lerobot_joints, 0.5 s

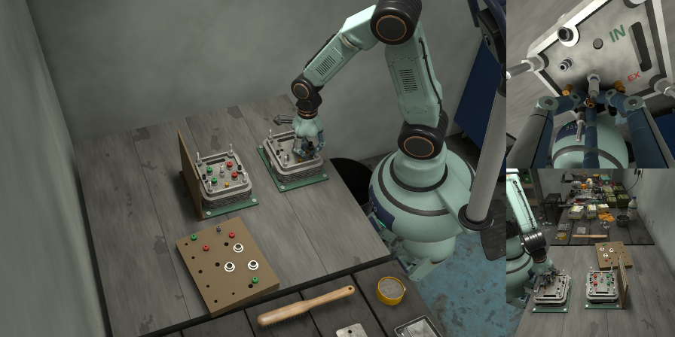R joints 43 8 136 15 35 95, 211 -199 78, -4 8 -100, -87 -50 -1, 16, tips 0 -16 146, 14 8 145, -13 9 146. Torso joints 238. Base. Camera 791 885 1287, -24 -64 -73, -94 34 1
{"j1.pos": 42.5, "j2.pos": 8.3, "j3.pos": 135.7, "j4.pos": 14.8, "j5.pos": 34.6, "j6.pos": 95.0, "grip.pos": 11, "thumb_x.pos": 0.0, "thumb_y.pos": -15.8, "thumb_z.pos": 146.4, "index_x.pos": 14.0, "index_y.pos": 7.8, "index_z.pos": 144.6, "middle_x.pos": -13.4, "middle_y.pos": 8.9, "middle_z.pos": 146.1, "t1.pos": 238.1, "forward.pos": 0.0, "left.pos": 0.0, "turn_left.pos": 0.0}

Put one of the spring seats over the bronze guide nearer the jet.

{"j1.pos": 43.0, "j2.pos": 9.1, "j3.pos": 135.0, "j4.pos": 15.1, "j5.pos": 34.9, "j6.pos": 94.3, "grip.pos": 15, "thumb_x.pos": 0.0, "thumb_y.pos": -17.9, "thumb_z.pos": 146.7, "index_x.pos": 15.9, "index_y.pos": 9.2, "index_z.pos": 144.9, "middle_x.pos": -15.0, "middle_y.pos": 10.2, "middle_z.pos": 146.4, "t1.pos": 238.0, "forward.pos": 0.0, "left.pos": 0.1, "turn_left.pos": 0.0}
